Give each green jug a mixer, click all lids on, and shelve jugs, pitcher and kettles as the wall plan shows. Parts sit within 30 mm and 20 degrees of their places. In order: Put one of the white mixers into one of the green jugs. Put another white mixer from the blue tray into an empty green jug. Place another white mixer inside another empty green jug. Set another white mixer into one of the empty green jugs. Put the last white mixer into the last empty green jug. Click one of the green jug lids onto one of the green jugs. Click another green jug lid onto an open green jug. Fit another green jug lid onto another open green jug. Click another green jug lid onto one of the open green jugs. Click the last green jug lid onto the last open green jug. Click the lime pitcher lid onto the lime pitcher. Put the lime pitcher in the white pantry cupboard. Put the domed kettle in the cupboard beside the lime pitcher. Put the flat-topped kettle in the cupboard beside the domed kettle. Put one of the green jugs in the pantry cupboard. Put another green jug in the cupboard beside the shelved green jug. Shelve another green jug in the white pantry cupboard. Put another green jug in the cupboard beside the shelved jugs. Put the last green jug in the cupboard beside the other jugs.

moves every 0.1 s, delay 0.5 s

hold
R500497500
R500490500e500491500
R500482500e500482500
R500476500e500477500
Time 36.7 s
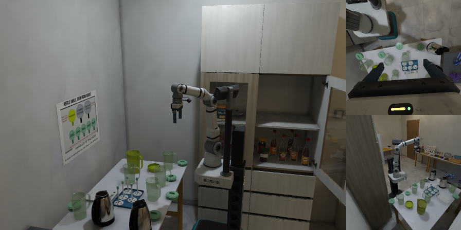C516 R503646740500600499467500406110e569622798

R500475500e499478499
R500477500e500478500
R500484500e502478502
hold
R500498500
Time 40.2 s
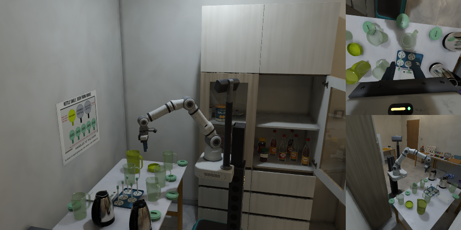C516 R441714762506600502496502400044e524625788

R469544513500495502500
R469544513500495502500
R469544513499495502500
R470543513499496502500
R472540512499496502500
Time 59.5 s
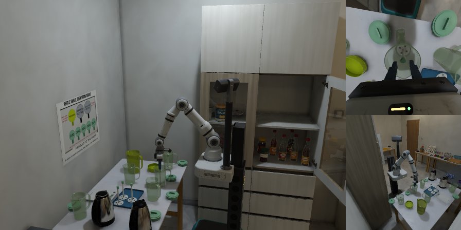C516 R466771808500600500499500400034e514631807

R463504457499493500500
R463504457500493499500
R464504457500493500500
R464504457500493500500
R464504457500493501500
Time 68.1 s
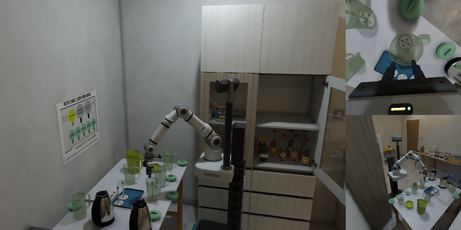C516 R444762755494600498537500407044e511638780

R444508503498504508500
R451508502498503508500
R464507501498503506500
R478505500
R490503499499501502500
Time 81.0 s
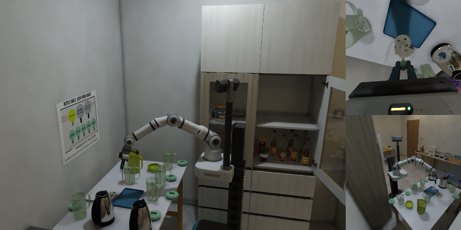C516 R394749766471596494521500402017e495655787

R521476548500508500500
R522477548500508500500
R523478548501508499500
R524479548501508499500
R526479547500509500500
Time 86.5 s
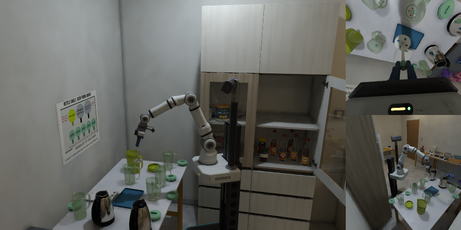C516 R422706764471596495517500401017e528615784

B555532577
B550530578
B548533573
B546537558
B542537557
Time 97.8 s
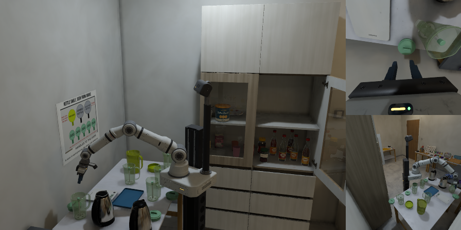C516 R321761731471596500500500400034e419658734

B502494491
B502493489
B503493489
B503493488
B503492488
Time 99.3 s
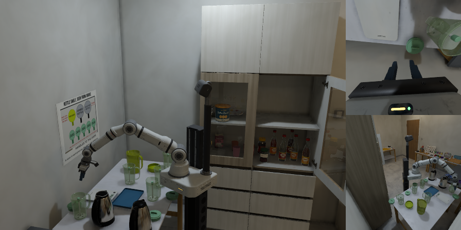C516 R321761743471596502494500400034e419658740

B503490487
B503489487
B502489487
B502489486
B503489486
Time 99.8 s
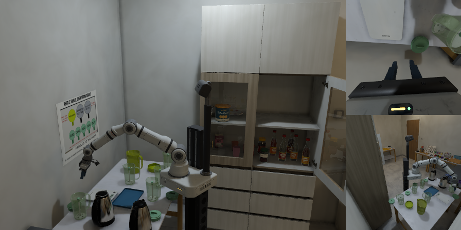C516 R321761748471596503491500400034e419658743

B503488486
B502488488
B502488487
B502488487
B502487488
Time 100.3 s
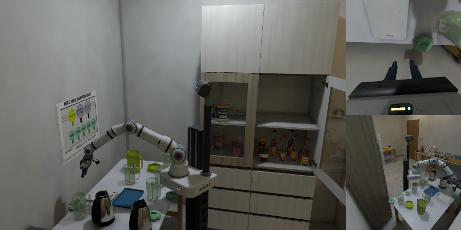C516 R321761755471596504487500401034e419658746

B502487489
B502487489
B502486490
B502486490
B503486491
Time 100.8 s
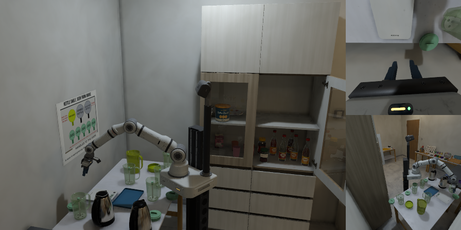C516 R322761760471596505484500401034e419658748

B502486492
B502485494
hold
B502485495
hold
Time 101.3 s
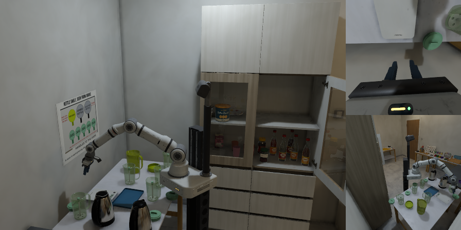C516 R322761765471596505482500402034e419658751

B501485496
hold
B501485494
B501485484
B502485470
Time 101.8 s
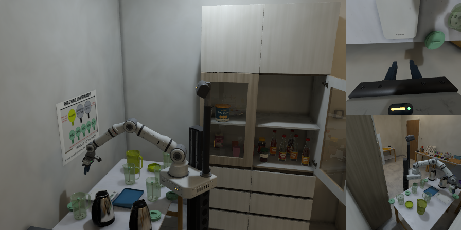C516 R322761768471596506480500402034e419658752

R501499503 B502484454
R500500503 B503483439
B503483427
R501499501 B503482416
R501499502 B504480411
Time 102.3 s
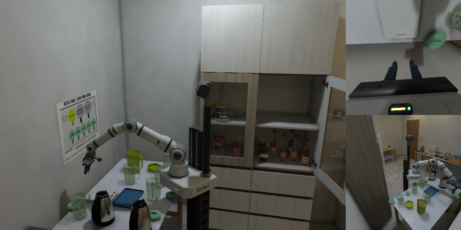C516 R322761768472596506480500402034e419658752

B504478408
B504478407
B505475414
B505472426
B503473437
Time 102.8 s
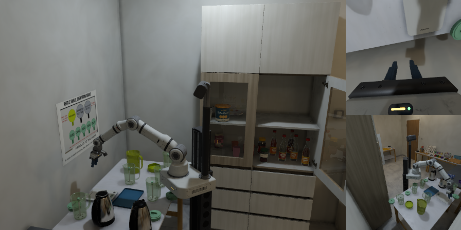C516 R331761803473596511462500408034e423658769

R500499498 B501472448
B501469464
R497502499 B500468483
hold
R501498498
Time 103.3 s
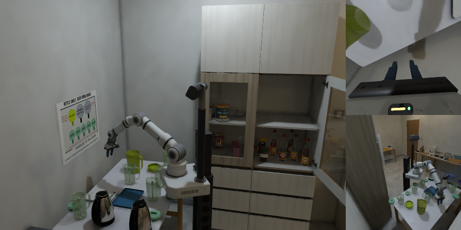C516 R351761849477596518439500421034e431658793

hold
R499501500
hold
hold
hold
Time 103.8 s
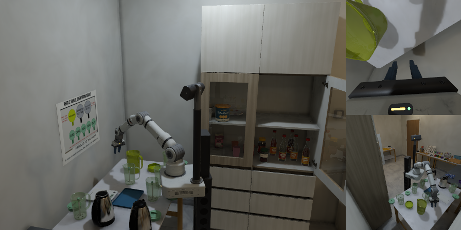C516 R364761868480596521429500430034e435658801

R498501495500498500500 B500500500
R495502488499495500500
R488505477499490500500
R487507470498486499500
R486508465498483500500
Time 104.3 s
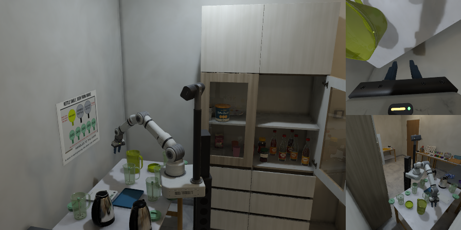C516 R364761868480596521429500430034e435658801

R482510462498482500500
R481510460498481500500
R482509459498481500500
R482509458498481500500
R481510457498481500500
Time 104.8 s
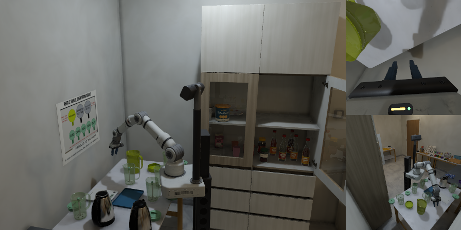C516 R359763861478596518436499423034e432657797

R481510457498481500500
R481509456498480500500
R481509456498480501500
R481509456498481501500
R482510455498481501500
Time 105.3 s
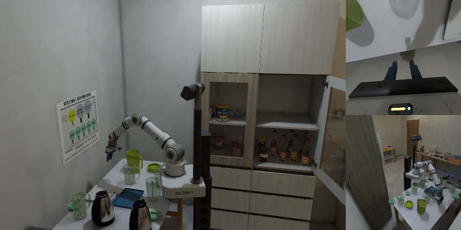C516 R350768839474596505468497405034e428658791

R482510455498481501500
R483510455498481501500
R482509455498481501500
R483509454498481501500
R483510454499481502500
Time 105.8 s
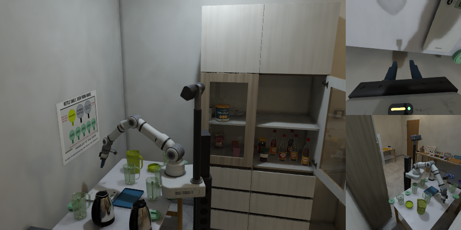C516 R340773816473596493502494400034e421661784

R483510454499481502500
R483510454498481502500
R483510454498481502500
R484510454499481503500
R484509453499481503500
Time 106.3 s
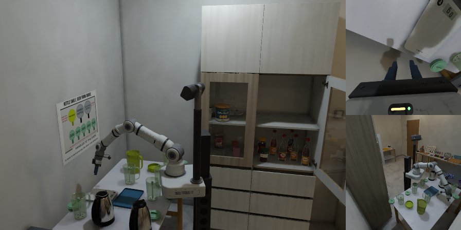C516 R331779793476595482536491407034e414666775

R484509453499482503500
R485510453498482503500
R485510453498481503500
R485510452499481504500
R485510452499482504500
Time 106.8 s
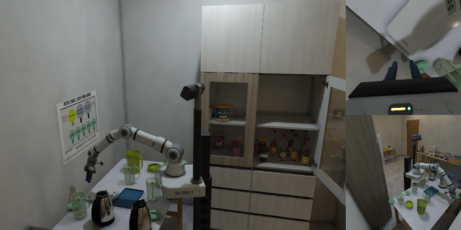C516 R322784769481594472565491425034e407675765

R486509454499483504500
R488508459499484504500
R491506470499488504500
R494503481499492503500
R497501492
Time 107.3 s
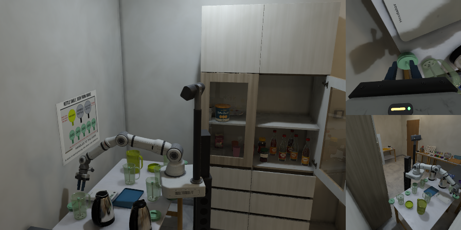C516 R314789744486593465587494451034e402687754

R500500497
R501500499
hold
R500500500
R500504500
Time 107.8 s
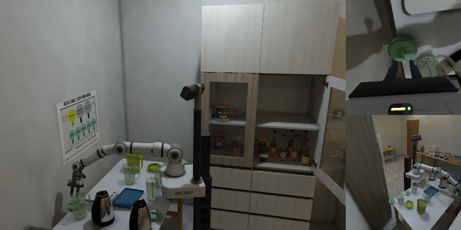C516 R308793727490592461596499473034e399699745

R500510501500499500500
R499518501500498500500
R499523501500497500500
R499522500500497500500
R500515500
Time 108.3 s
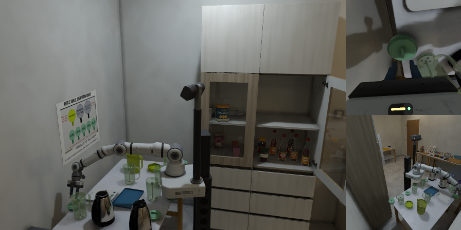C516 R308793725489591461597500474034e399700745

R500507500
hold
hold
R500499500500500500466
hold
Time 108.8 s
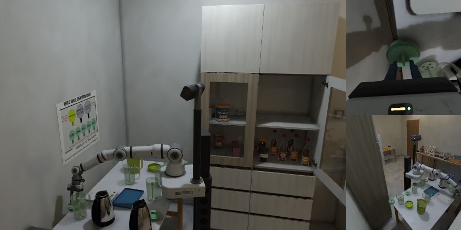C516 R308802725491591460598500478034e399711745

hold
hold
hold
hold
hold
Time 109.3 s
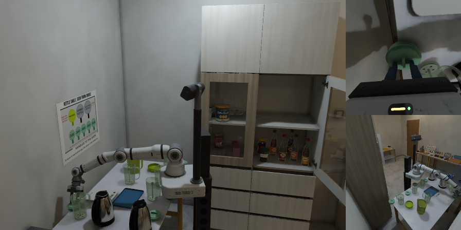C516 R308804725491591460598500478034e399713745

hold
R500494500
R500486500
R500472501
R501461501500501500500
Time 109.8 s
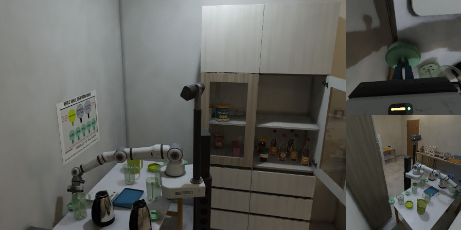C516 R308804725491591460598500478007e399713745

R501451502500504500500
R501447502500506500500
R501445503500508500500
R501445502500510499500
R502445497500512499500
R505448489500512500500
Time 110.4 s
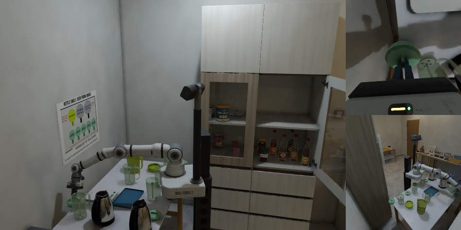C516 R307794726491591460597500478007e399703745

R512458478500512500500
R520468468500512500500
R527480460500510500500
R531488458500509500500
R530493461500508500500
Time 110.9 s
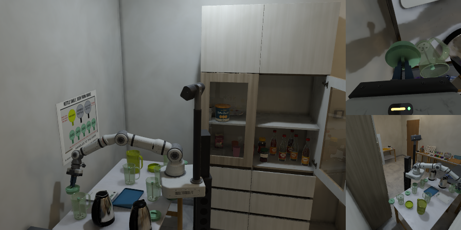C516 R308766726485591462593500463007e403677745

R526493466500507500500
R519494475500504499500
R512496484500503499500
R505499493
R502500498
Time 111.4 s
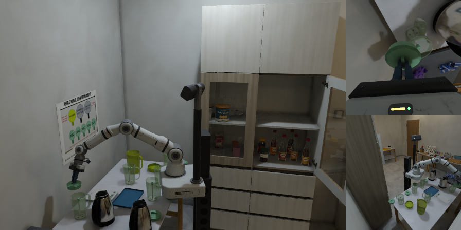C516 R316752712478591465584500446007e414654735

hold
hold
R500505500498500502500
R499511499496500504500
R499519499493500505500
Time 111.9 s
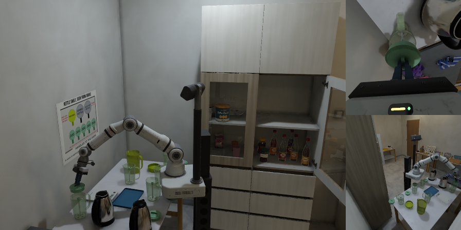C516 R326749698475591468579499438007e420646729

R500524500492499506500
R502524503494500505500
R503520505497500503500
R502514504502500499500
R501511502506500496500
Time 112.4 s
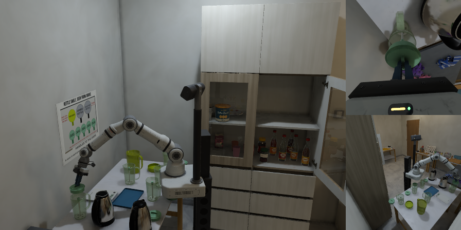C516 R327750698474590466579500438007e420647729

R499509499508500494500
R499509497508500494500
R498513497505500496500
R498518497
R499519498
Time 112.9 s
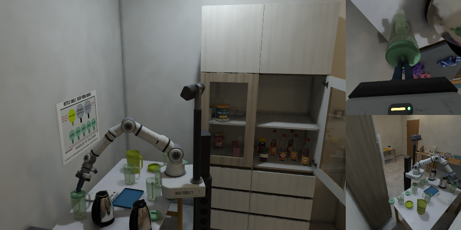C516 R327762699468585459579500439007e417651731

R499524497
R499524497
R499520498
hold
hold
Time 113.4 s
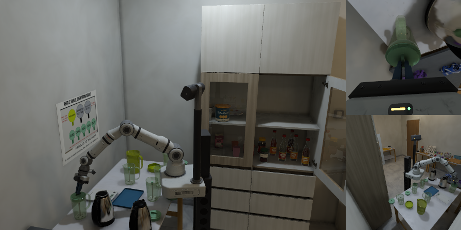C516 R326766698475591468579500439007e414655728

R499513499
R500508499
R500501500
R501494501
R501489501
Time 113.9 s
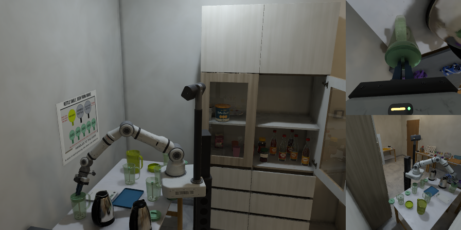C516 R326768698474591467579500439007e413657728

R502487501
R501492500
hold
hold
hold
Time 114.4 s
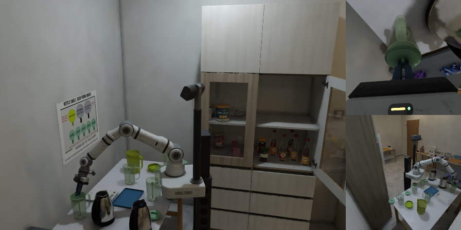C516 R326768698475591468579500439007e414656728

hold
R500499501
hold
R501498501
hold
hold
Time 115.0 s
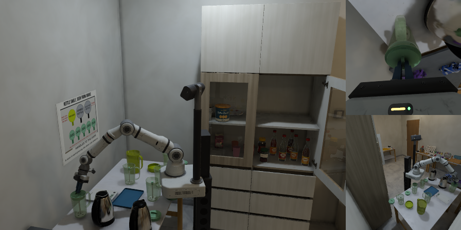C516 R326764698475591468579500439007e415654728

hold
R500503500
R500506500
R500508500
R500508500500500500527
hold
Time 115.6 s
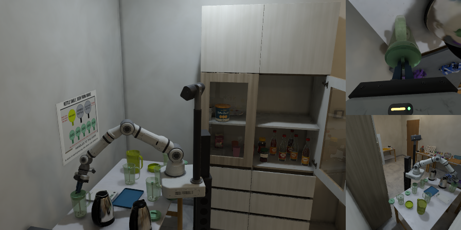C516 R326764698475591468579500439007e415654728

R501502500
hold
hold
hold
hold
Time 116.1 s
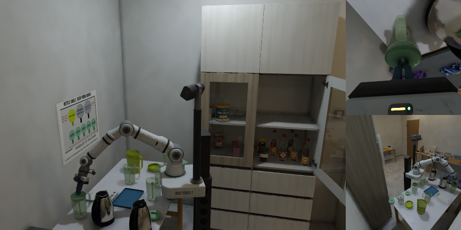C516 R326767698475591468579500439007e414656728

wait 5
R500495499
R500489499
R501479499500501500500
R504471499501503499500
R508465498502506498500
R512465496503510497500
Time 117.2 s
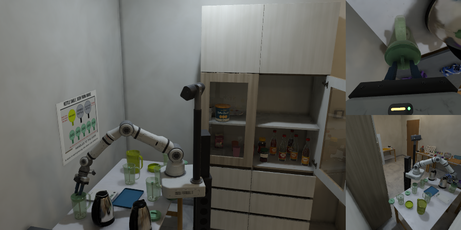C516 R326768698475591468579500439034e414656728

R514470495503512497500
R515476495503511497500
R512483497503508498500
R507489498502506499500
R503495498
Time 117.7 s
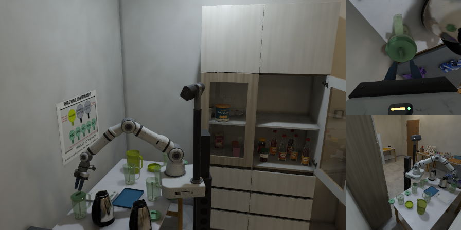C516 R328756698475592470576500435034e419649728

hold
hold
hold
R501500498 B498500498
B492500497
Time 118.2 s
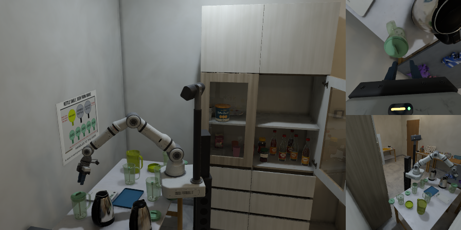C516 R334745696474594479564500423034e427640725

B483500496
R502498500 B473500494
B464500492
B457500490
B450501487
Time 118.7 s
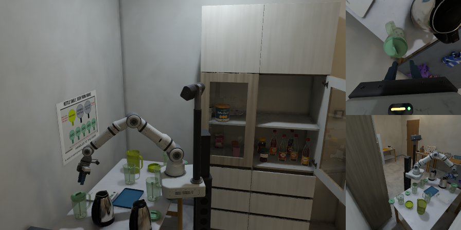C516 R335745695474594479564500423034e427640725

B445501484
B441502481
B438503480
B437503479
B439503481
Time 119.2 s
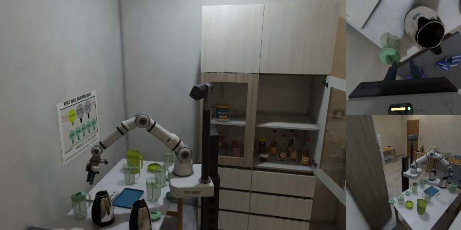C516 R352745696474594479564500423034e442640726

R500500500 B442503482
B445503483
B450503485
B458502487
B466502489
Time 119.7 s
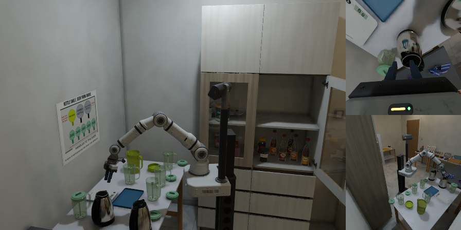C516 R382745703474594480562500421034e472640730

B475502491
B484502494
hold
hold
hold
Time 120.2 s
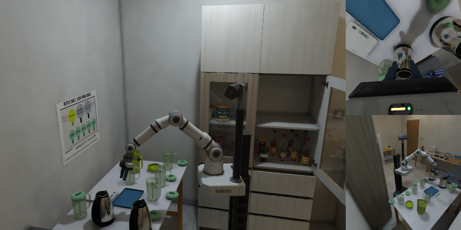C516 R406744710473594481559500420034e498640734

hold
hold
hold
R501501500 B500500500
R505504498500502499500
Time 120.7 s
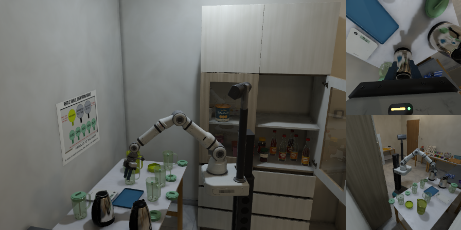C516 R411745711473594481559500419034e506640735

R511510496500505498500
R519520493501510495500
R527528490501514493500
R534534488501517492500
R537536488501519493500
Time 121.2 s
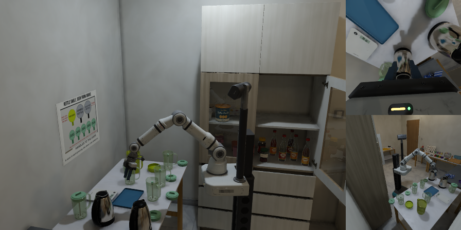C516 R411745711473594481558500419034e506640735

R538537487502519492500
R538537487501518492500
R538536487501519492500
R539536488501519493500
R538536487502519493500
